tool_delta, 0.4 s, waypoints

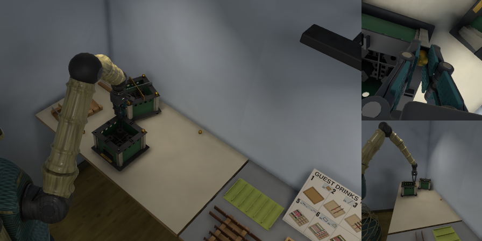R -212 1385 1366, 0 100 0, 65 0 76, 14. Base. Camera 2332, 6 72 69, 100 -8 0

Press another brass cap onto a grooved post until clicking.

R500499501500500500518 B500500500
